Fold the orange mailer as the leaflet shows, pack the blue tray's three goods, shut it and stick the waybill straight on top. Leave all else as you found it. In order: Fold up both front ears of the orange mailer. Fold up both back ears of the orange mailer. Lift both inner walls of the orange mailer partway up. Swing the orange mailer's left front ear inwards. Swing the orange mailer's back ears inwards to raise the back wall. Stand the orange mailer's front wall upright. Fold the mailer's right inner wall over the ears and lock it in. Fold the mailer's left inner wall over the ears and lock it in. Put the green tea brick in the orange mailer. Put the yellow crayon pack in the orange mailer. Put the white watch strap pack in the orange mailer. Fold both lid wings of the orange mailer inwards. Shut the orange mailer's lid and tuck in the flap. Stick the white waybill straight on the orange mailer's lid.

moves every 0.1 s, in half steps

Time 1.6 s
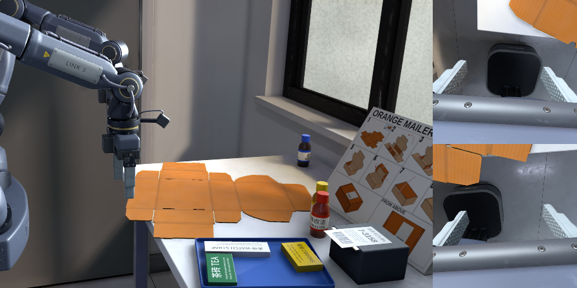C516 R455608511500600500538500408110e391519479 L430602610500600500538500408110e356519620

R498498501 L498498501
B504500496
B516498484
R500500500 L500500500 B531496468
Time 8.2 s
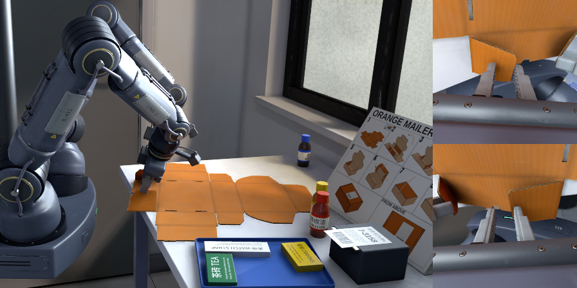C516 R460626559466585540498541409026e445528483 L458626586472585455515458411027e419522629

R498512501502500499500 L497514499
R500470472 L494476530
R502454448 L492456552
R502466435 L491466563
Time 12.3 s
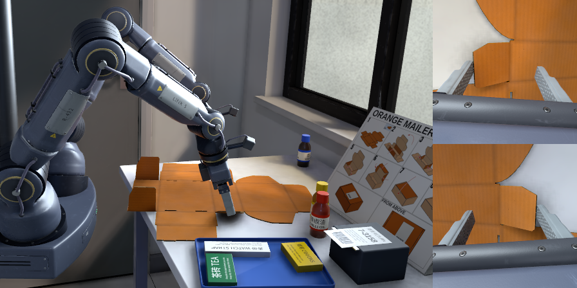C516 R516624543528592528516524404091e447528485 L511624606533592477500475403091e428525629

R493460562530498500500 L504460441471502498500
R494478558520498501470 L505478445480502499469
R497494550513500501500 L503494450489502498500
R498510539509500501461 L502510461493500498467
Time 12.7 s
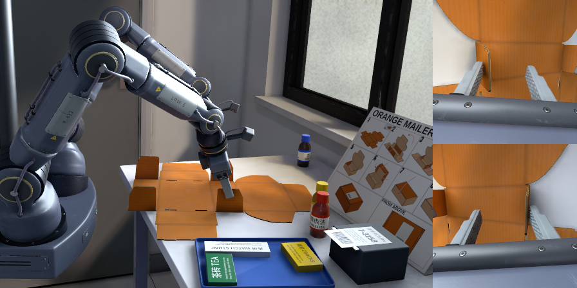C516 R515619554528587541516538409062e448529484 L512620595534587463499461408060e427526631

R496524536507500502500 L504522464494500500500
R497538531504500500479 L503538469494500500480
R498552529 L503552469
R499532513502500499500 L501532485
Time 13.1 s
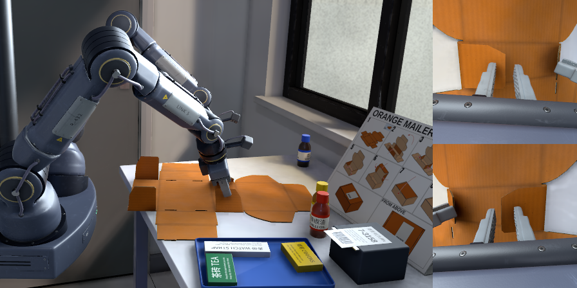C516 R515626561527585544516541410026e454532488 L513627588534585460499458409025e433529630

R501488485 L496488512
R501456457 L494456541
R502458442 L492456558
R505476432 L493476567
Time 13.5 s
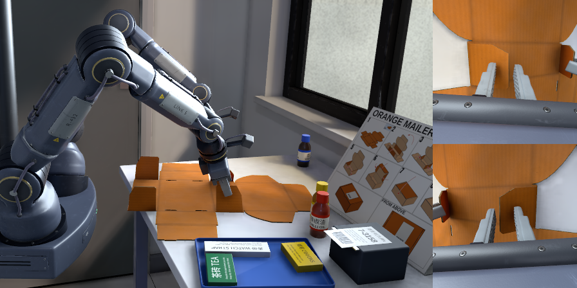C516 R515622554528585545516542411026e450531482 L512622594534585460499458409025e429527632

R505494428 L495494572
R481502439500500500514 L472502557500500500515
R441502462 L436500528
R412494475498498501529 L407494509503500501530
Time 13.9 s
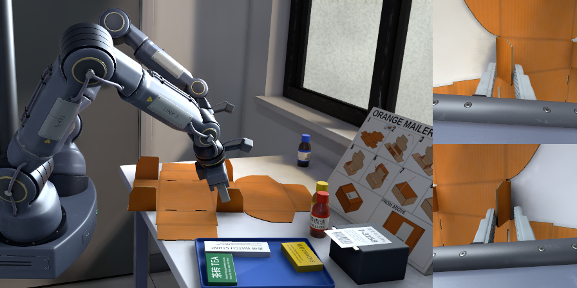C516 R512621543527585545516542411026e444529474 L506622605534585460499458409025e422526637

R405494473493498505500 L403494508507502506500
R420496463485498510538e445476490 L415496519513502512540
R436498455476496515500 L429498533520504520529
R446496447471494519525 L437498543526506524530
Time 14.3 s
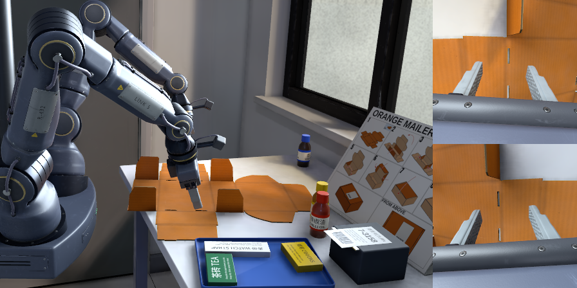C516 R495621536521591537515534407071e432524473 L489621609527591467501466406071e410521634

R449496444467494521500 L441496548529506526500
R449496442467494521517 L441496548529506527518
R448498440465494521500 L439498548529506527500
R458512443471496519507 L448512549524506523507
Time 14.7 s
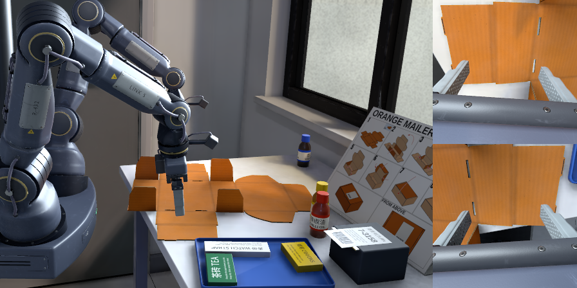C516 R486620525508598519516517403103e427522474 L478620618511598483501483401103e406520632

R472538442480496514500 L462538553516504515500
R484546452490498508500 L477546543510502509500
L489526521
R498504494 L495504504
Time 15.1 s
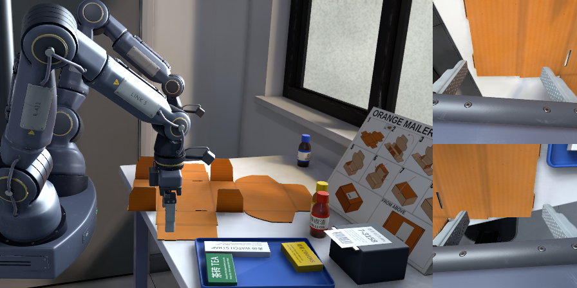C516 R481627515499600507517507402108e429523474 L471627627500600494500494400108e409521633

hold
hold
hold
hold
L501498497
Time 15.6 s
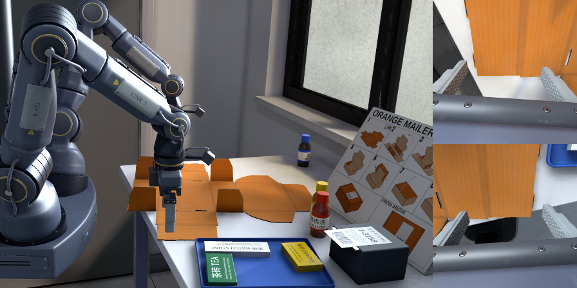C516 R481627515500600507517507402108e429523474 L471627627501600494500494400108e409521633

hold
hold
hold
R498524501 L496522501500498500500
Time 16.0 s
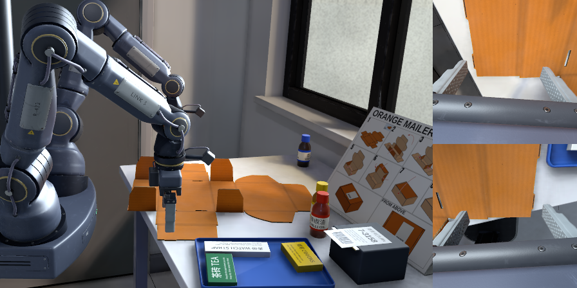C516 R481627515500600507517507402108e429523474 L472627627501600494500494400108e409521633

R499544503498498501500 L493544503
R499542503 L494544502
R499526503 L496526500
R498510505 L498508494
